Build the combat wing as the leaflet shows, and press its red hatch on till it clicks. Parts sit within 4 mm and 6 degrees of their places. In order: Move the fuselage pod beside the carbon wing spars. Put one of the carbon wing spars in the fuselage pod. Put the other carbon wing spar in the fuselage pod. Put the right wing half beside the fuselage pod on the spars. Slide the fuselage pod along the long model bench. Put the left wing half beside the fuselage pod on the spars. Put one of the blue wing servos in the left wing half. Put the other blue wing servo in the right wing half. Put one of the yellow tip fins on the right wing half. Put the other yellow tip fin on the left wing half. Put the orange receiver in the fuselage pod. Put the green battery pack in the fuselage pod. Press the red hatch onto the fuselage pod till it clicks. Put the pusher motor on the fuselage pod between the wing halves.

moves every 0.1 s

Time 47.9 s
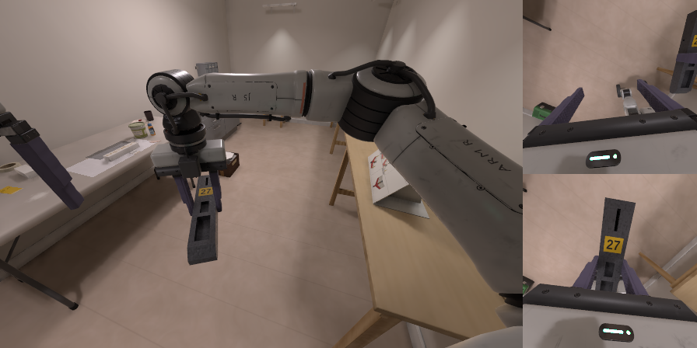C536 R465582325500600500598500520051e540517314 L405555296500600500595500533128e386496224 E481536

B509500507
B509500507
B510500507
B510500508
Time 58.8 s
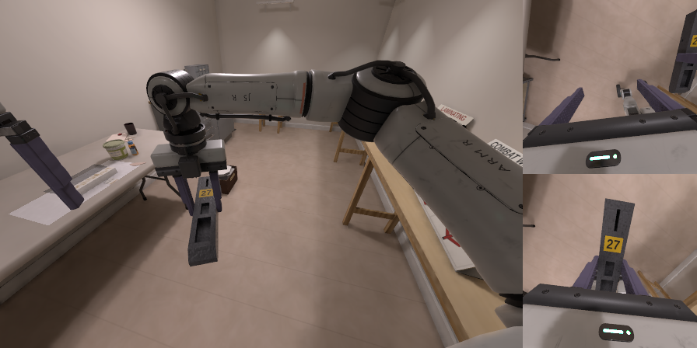C535 R465582325500600500598500520051e539517316 L405555297500600500595500533128e385496227 E481536

B544499480
B546500479
B539500482
B524500489
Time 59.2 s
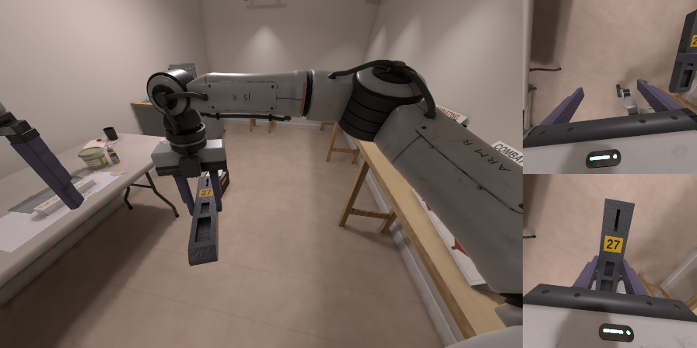C536 R465583325500600500598500520051e540517314 L405555296500600500595500533128e386495223 E481536

hold
B499500500
B499500500
hold
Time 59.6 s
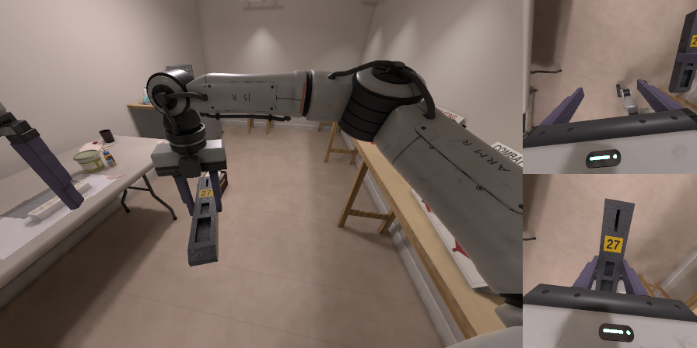C535 R465582325500600500598500520052e539517315 L405555297500600500595500533128e385496225 E481536

B503500499
B504500498
B504500498
B504500498
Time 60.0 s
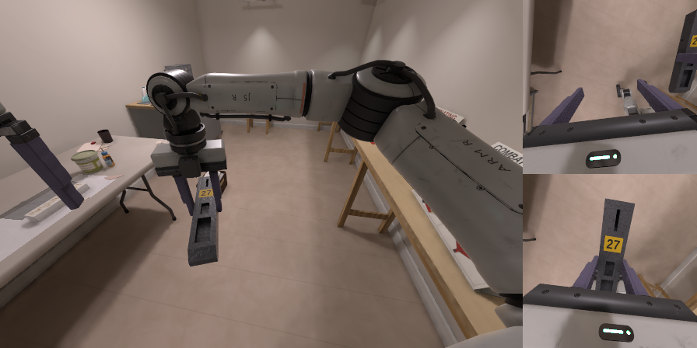C536 R465582325500600500598500520052e540517314 L405555296500600500595500533128e385496224 E481536

B505500498
B506500498
B506500497
B506500497
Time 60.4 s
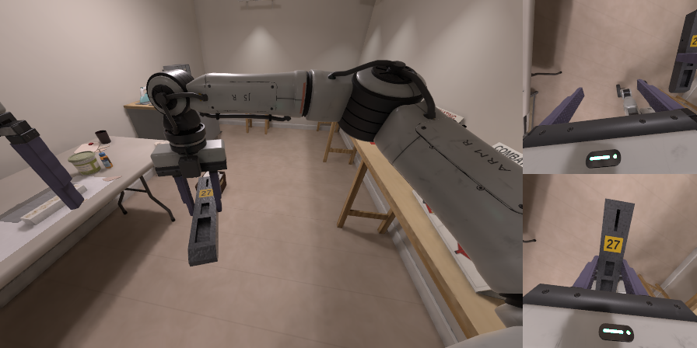C536 R465582325500600500598500520051e540517314 L405555296500600500595500533128e385496224 E481536

B507500497
B507500497
B508500496
B508500496
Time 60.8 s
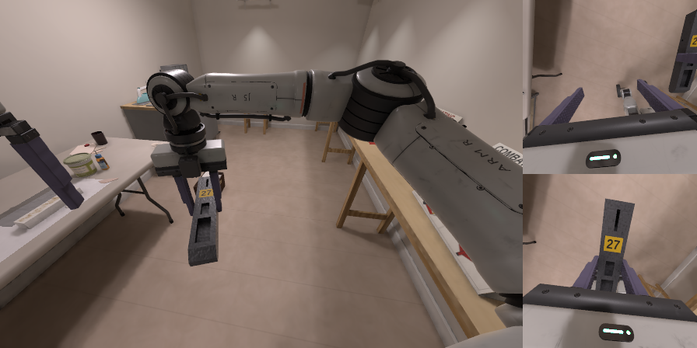C536 R465582325500600500598500520051e540517314 L405555296500600500595500533128e385496224 E481536

B509499496
B509499496
B509500496
B510501495
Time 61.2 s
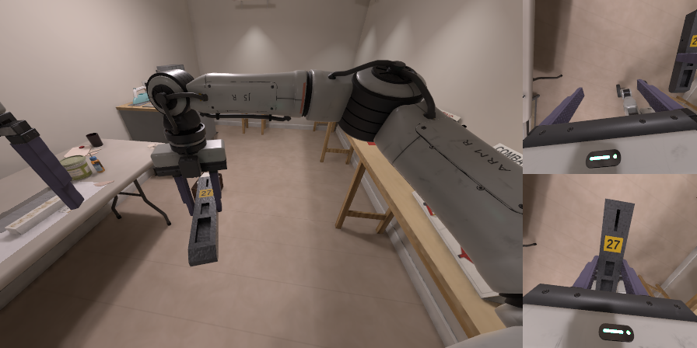C536 R465582325500600500598500520051e539517314 L405555296500600500595500533128e385496224 E481536

B510500495
B510500495
B510500495
B511500495
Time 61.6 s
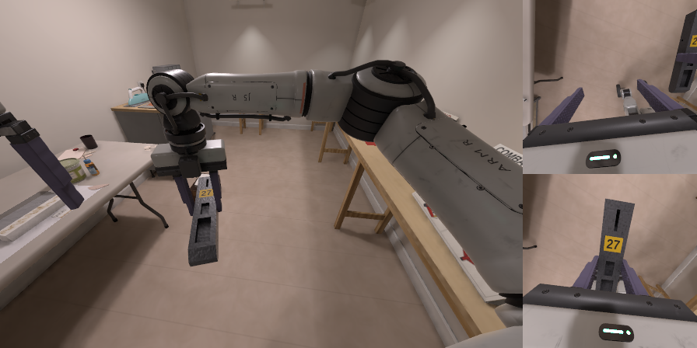C536 R465582325500600500598500520051e539517314 L405555296500600500595500533128e385496224 E481536

B511500495
B511500495
B511500495
B511500495
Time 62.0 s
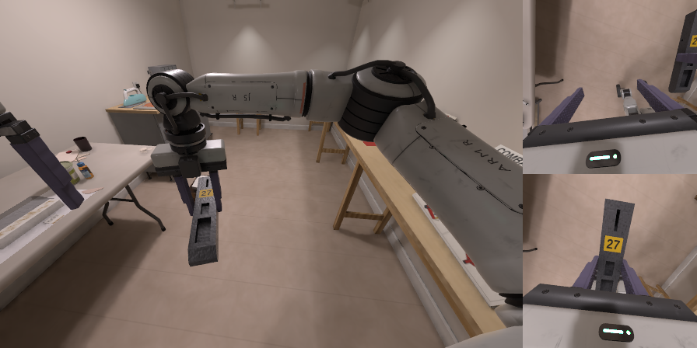C536 R465582325500600500598500520052e539517314 L405555296500600500595500533128e385496224 E481536

B511500495
B510500495
B510500495
B511500495
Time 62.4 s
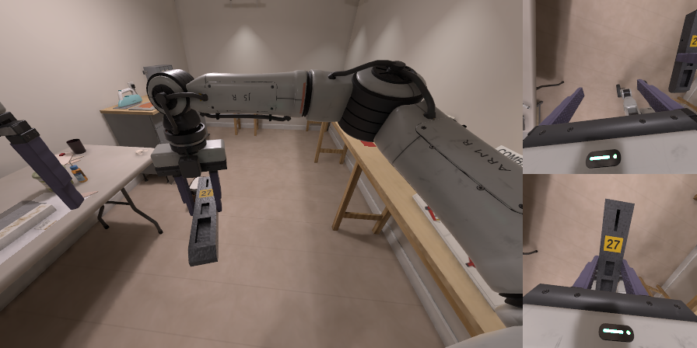C536 R465582325500600500598500520051e540517314 L405555296500600500595500533128e385496224 E481536

B511500496
B510500496
B510500495
B510500495
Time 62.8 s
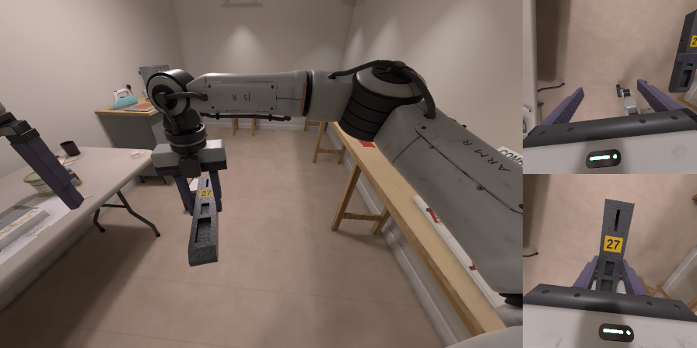C536 R465582325500600500598500520051e540517314 L405555296500600500595500533128e385496224 E481536

B509500496
B509500496
B509500496
B509500496
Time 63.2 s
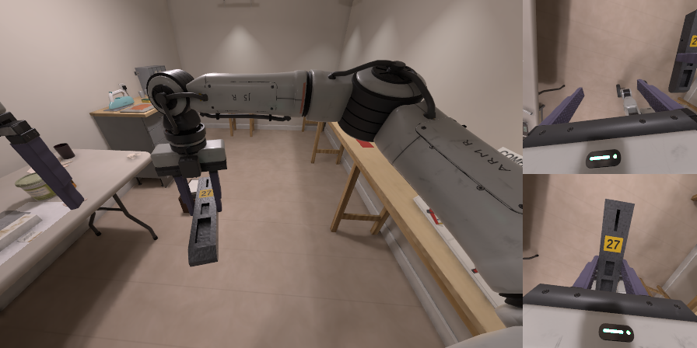C536 R465582325500600500598500520051e540517314 L405555296500600500595500533128e385496224 E481536

B508499496
B507499496
B507500497
B507501497
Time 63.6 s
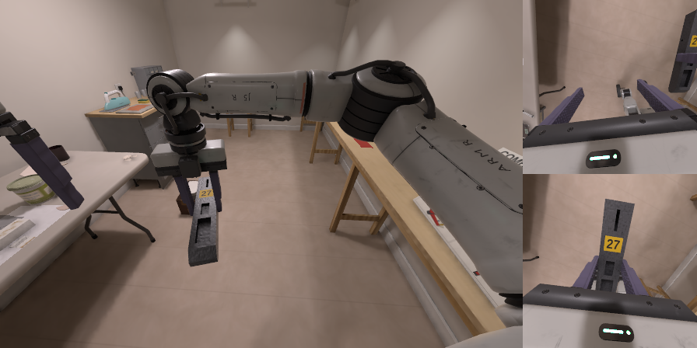C536 R465582325500600500598500520051e539517314 L405555296500600500595500533128e385496224 E481536

B506500497
B505500497
B505500498
B504500498
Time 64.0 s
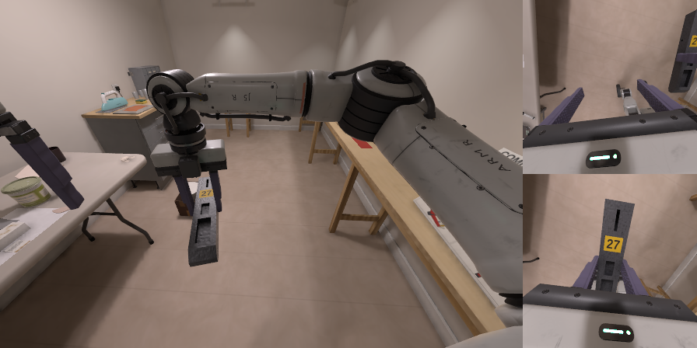C536 R465582325500600500598500520051e539517314 L405555296500600500595500533128e385496224 E481536

B504500499
B503500499
B503500499
hold
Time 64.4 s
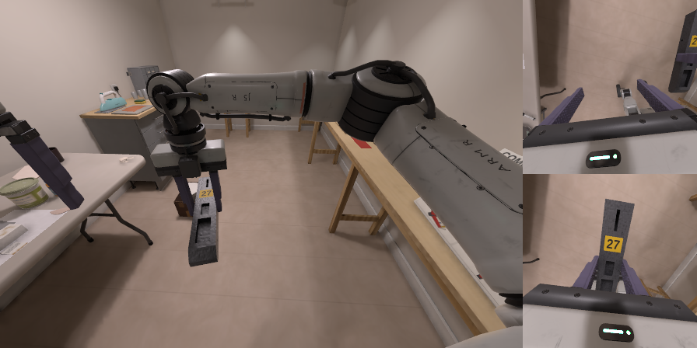C536 R465582325500600500598500520051e540517314 L405555296500600500595500533128e385496224 E481536

B501500499
hold
hold
B501500500
B503500499
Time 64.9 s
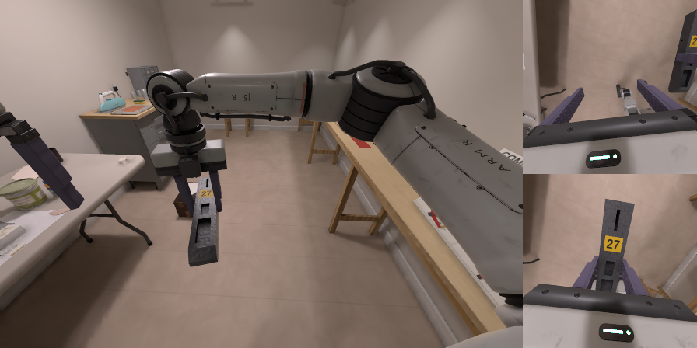C536 R465582325500600500598500520051e539517314 L405555296500600500595500533128e385496224 E481536

B504500498
B505500498
B506500497
B507500497
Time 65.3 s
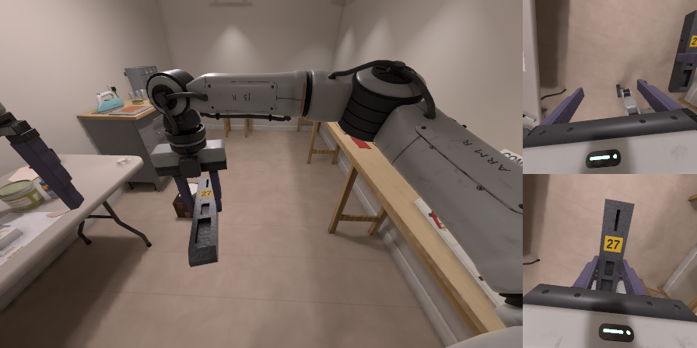C536 R465582325500600500598500520051e540517315 L405555296500600500595500533128e385496225 E481536

B508500496
B508500496
B509500496
B510500496
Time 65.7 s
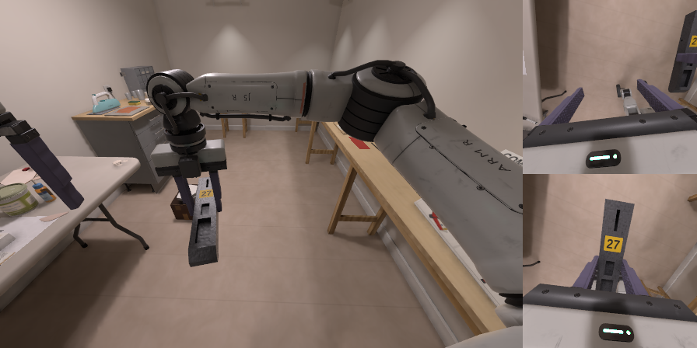C536 R465582325500600500598500520051e539517314 L405555296500600500595500533128e385496224 E481536

B510500495
B510500495
B510500495
B511500495
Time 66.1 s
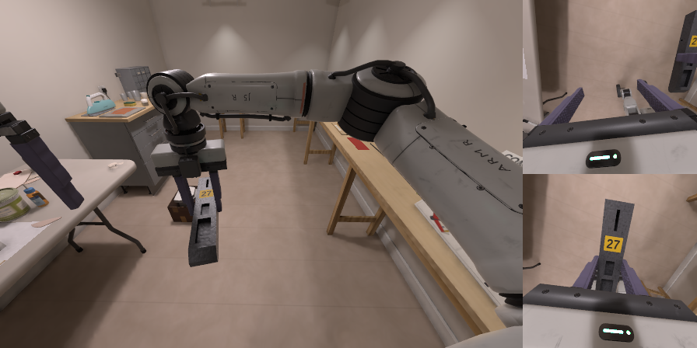C536 R465582325500600500598500520051e540517315 L405555296500600500595500533128e385496225 E481536

B510500495
B510500496
B509500496
B509500496
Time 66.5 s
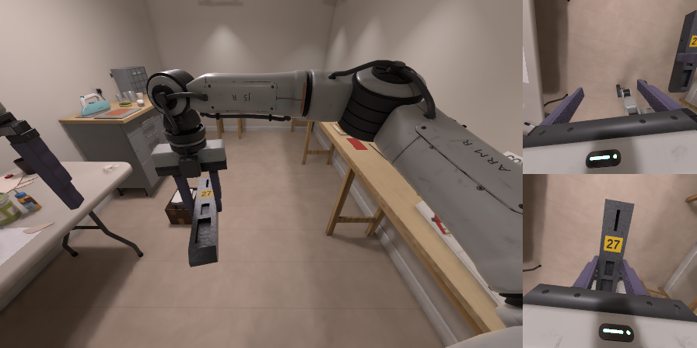C536 R465582325500600500598500520051e540517314 L405555296500600500595500533128e385496224 E481536

B508500496
B507500497
B506500497
B505500498
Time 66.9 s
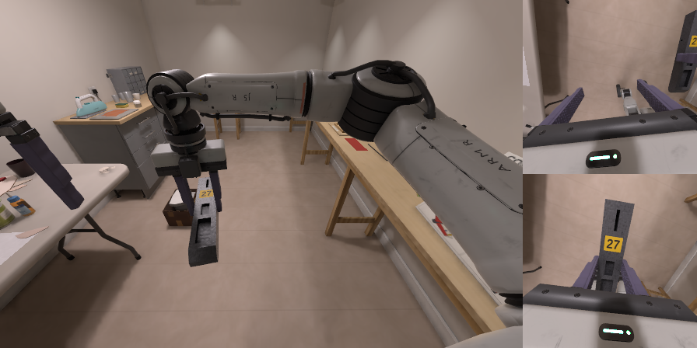C536 R465582325500600500598500520051e540517314 L405555296500600500595500533128e385496224 E481536

B504500498
hold
B501500499
hold
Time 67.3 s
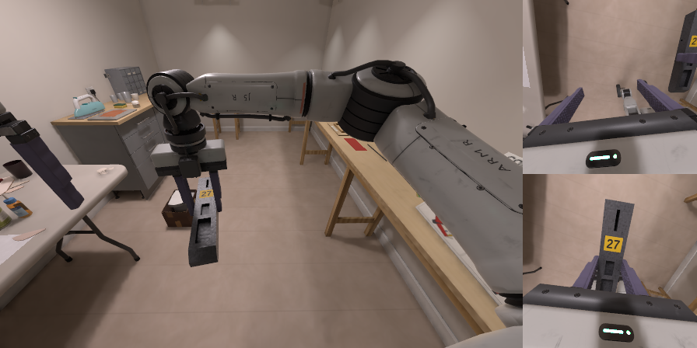C536 R465582325500600500598500520051e539517314 L405555296500600500595500533128e385496224 E481536

B501500500
B503500499
B504500498
B505500498
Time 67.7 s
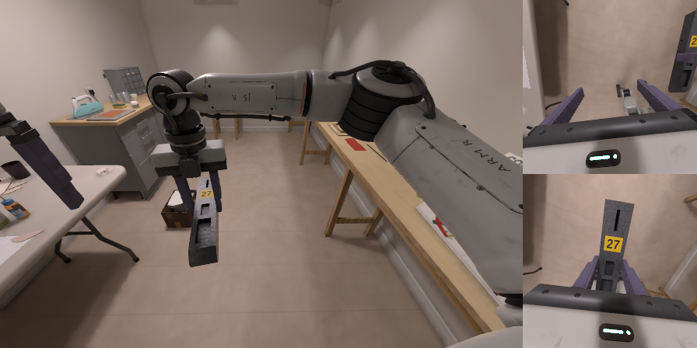C536 R465582325500600500598500520051e540517314 L405555296500600500595500533128e385496224 E481536

B506500498
B507500497
B507500496
B508500496
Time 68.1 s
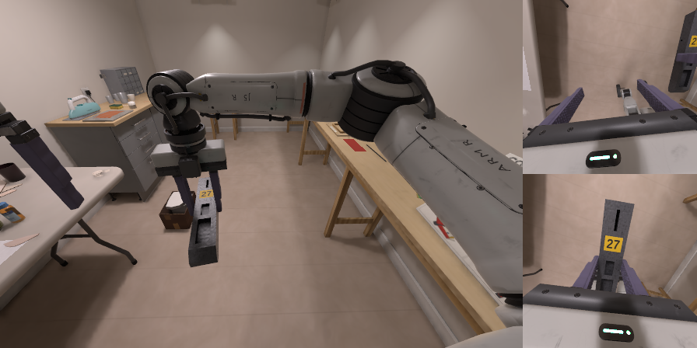C536 R465582325500600500598500520051e540517314 L405555296500600500595500533128e385496223 E481536

B509500496
B510500496
B510500495
B510500495
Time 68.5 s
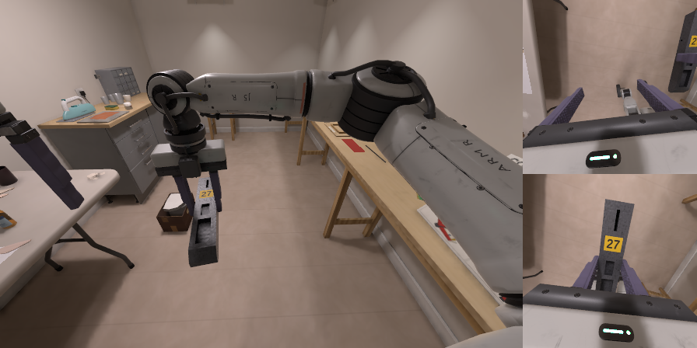C536 R465582325500600500598500520051e540517314 L405555296500600500595500533128e386496223 E481536

B510500495
B510499495
B510499495
B510500496
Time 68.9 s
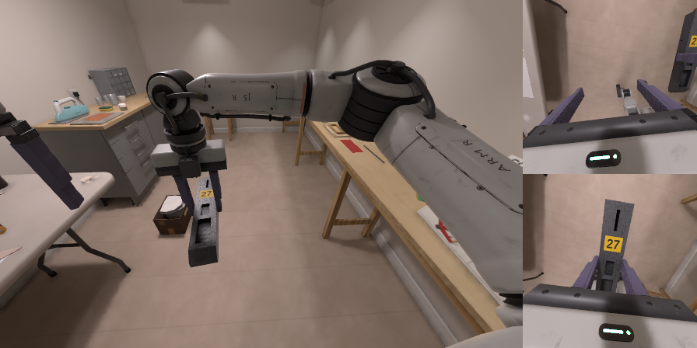C536 R465582325500600500598500520051e539517314 L405555296500600500595500533128e385496223 E481536

B510501496
B509500496
B508500496
B507500497
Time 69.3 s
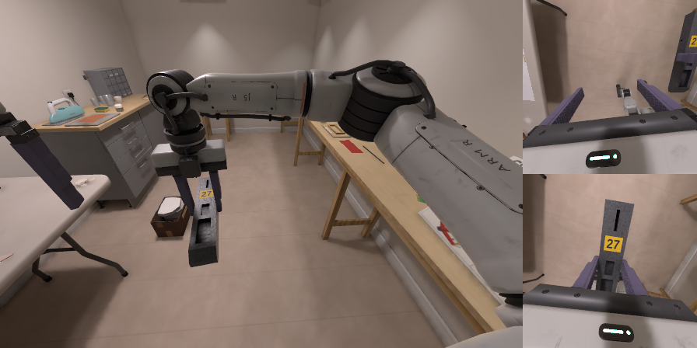C536 R465582325500600500598500520051e539517314 L405555296500600500595500533128e385496223 E481536

B506500497
B505500498
B504500498
B503500499
